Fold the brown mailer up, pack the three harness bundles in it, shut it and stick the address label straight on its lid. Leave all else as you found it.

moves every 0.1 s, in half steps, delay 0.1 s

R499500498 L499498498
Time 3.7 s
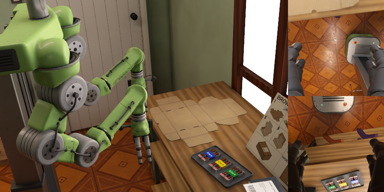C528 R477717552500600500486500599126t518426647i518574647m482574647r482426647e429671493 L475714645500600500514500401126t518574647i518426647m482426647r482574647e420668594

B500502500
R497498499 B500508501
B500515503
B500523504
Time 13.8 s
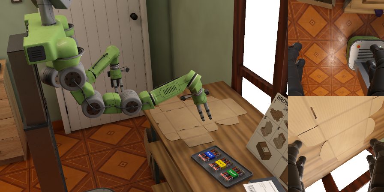C528 R557733657528586542489460591126t518426647i518574647m482574647r482426647e465693612 L437750760500600500526500404126t518574647i518426647m482426647r482574647e388704702

R496484478474478492500
R496488482480484496500
R496490486486488498500
hold
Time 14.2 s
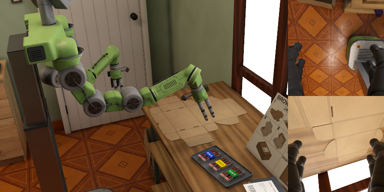C528 R556731653527591532475475594126t518426647i518574647m482574647r482426647e466690613 L437750760500600500526500404126t518574647i518426647m482426647r482574647e388704702

R498496496497498499500
R499498498
hold
hold
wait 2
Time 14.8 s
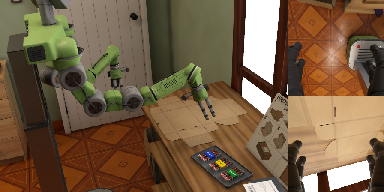C528 R556731653527591531474476594126t518426647i518574647m482574647r482426647e466690614 L437750760500600500527500404126t518574647i518426647m482426647r482574647e388704702

R497498499
R495498498
hold
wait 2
L522494490498500496500t500499500i500501500m500501500r500499500
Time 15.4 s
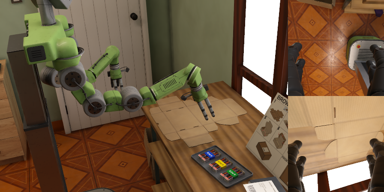C528 R556731652527591531474476594126t518426647i518574647m482574647r482426647e466690613 L437750760500600500526500404126t518574647i518426647m482426647r482574647e388704702

L549488482497500495500t500493500i500507500m500507500r500493500
L574482474498500492500t500488500i500512500m500512500r500488500
L591480469497498488500t500489500i500511500m500511500r500489500
L599480465496498486500t500491500i500509500m500509500r500491500
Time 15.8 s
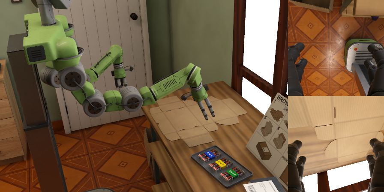C528 R556731652527591531474476594126t518426647i518574647m482574647r482426647e466690613 L449747756504600499527497404113t518565647i518435647m482435647r482565647e393701704

L600478464496498486500i500504500m500504500r500496500
L600478464496498486500t500502501i500505501m500505501r500495501
L600478464496500486500t500492502i500522501m500522501r500478501e549494515
L600478464495500485500t500501500i500501500m500501500r500499500e551496516
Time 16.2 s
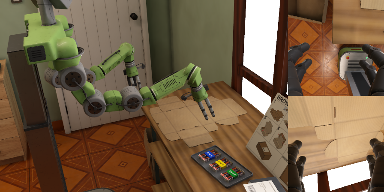C528 R556731652527591531474476594126t518426647i518574647m482574647r482426647e466691614 L471743748513599496528492404102t518560648i518442647m482442647r482558647e403699708

Re503500501 L601478466495498485500t500495500i500505500m500505500r500495500e553494515
L601478466496498486500t500502498i500489498m500489498r500511498e554488512
Re503496501 L599478465496498486500t500501499r500507499e558488511
L599478465496500486500i500494499m500494499
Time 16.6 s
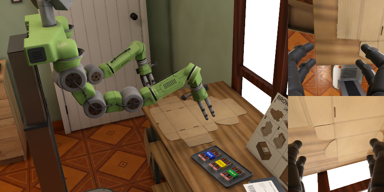C528 R556731652527591531474476594126t518426647i518574647m482574647r482426647e466691614 L493739740521597492528486405094t518556647i518446647m482446647r482554647e415696710

L599478467496500486500
L601478466495498485500
L600478464495498485500
L597480466498498486500
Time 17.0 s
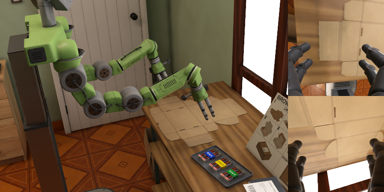C528 R556731652527591531474476594126t518426647i518574647m482574647r482426647e466691613 L515735733530595489527481406100t518558647i518442647m482442647r482558647e428692711

L591480469498498486500
L574482474497498488500
L552486483498500492500
L525492493499500494500
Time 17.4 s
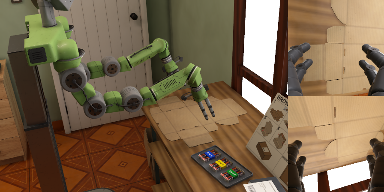C528 R556731652527591531474476594126t518426647i518574647m482574647r482426647e466691613 L533731727537592487526476406100t518558647i518442647m482442647r482558647e438687711

hold
hold
hold
hold
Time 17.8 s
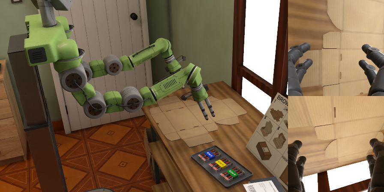C528 R556731652527591531474476594126t518426647i518574647m482574647r482426647e466691613 L535730726539591487526476407100t518558647i518442647m482442647r482558647e438687711

R500498500
hold
hold
hold
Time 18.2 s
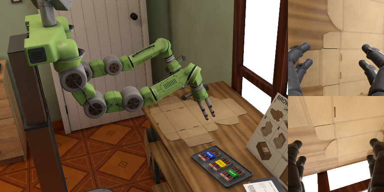C528 R556731652527591531474476594126t518426647i518574647m482574647r482426647e466690614 L536731726539591487526476407100t518558647i518442647m482442647r482558647e438687711

R507518501501500502500t500506500i500495500m500495500r500505500 L507518497501500502500
R519540502499498503500t500511500i500489500m500489500r500511500 L519540493499500503500
R529558506498498505500t500511500i500489500m500489500r500511500 L533560489498500505500
R535566508498498505500t500509500i500490500m500490500r500510500 L537566489498500505500
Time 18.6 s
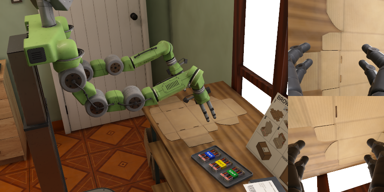C528 R560738653524592531474476593112t518436647i518564647m482564647r482436647e470689614 L539738725537592486526476407100t518558647i518442647m482442647r482558647e443686711

R529558504t500501501i500496501m500496501r500504501 L529558491
R516542501500500500500t500510502i500480502m500480502r500520502 L517542494501502502500
R505526502500500500500t500498499i500498499m500498499r500502499 L506526495
R500518500t500500499 L501518497
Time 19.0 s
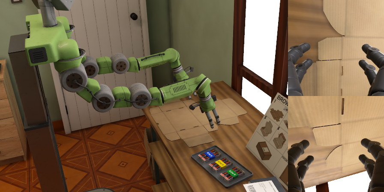C528 R565749654522593530474476593091t518443648i518550648m482550648r482450648e475688616 L545749724534593486526476406100t518558647i518442647m482442647r482558647e448685712

R497518499t500499499i500502499m500502499r500498499 L497520499
R497520499t500502499i500504499m500504499r500496499 L497520499
R498520501 L497520499
R497516499 L497518499
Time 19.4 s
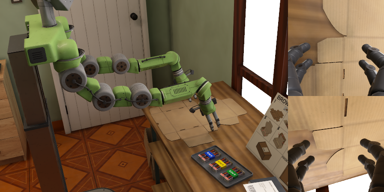C528 R565753654522593530474476593098t518442646i518556647m482556647r482444647e476688616 L545753723534593486526476406100t518558647i518442647m482442647r482558647e449686712

R497508499 L497510499
hold
hold
hold
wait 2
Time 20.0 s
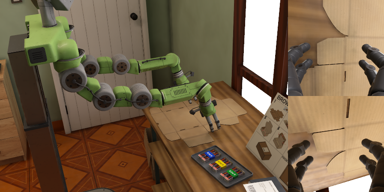C528 R565755654522593530474476593100t518442646i518558646m482558646r482442646e476689616 L545755723534593486526476406100t518558647i518442647m482442647r482558647e449687712

L496496500
hold
R496496500
hold
hold
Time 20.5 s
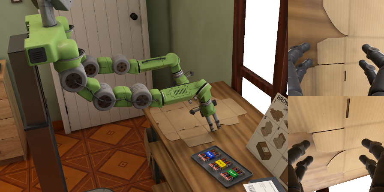C528 R565754655522593530474476593100t518442646i518558646m482558646r482442646e476689616 L545754724534593486526476406100t518558647i518442647m482442647r482558647e449687712

R497502499 L497502499
R497504499 L497504499
hold
hold
